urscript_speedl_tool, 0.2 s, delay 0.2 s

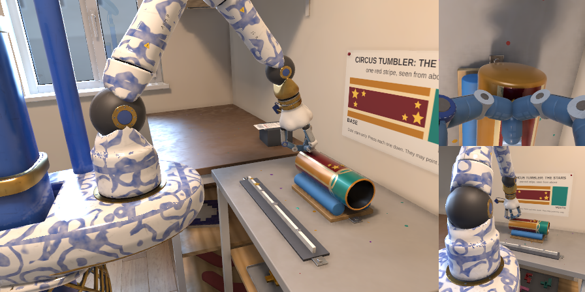R 230 311 849, 32 93 17, 94 -30 -17, 0, tips 0 -7 133, 6 4 134, -7 4 133. Base. Camera 429, -2 32 95, 100 6 0

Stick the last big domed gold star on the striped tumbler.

speedl(in_tool([-0.039, -0.154, -0.084, -0.13, 0.11, 0.05]), a=5)
rq_move(206)
set_thumb([0.000, -0.048, 0.005])
set_index([0.046, 0.028, 0.002])
set_middle([-0.040, 0.021, 0.001])
set_base([0.000, 0.000, 0.00])
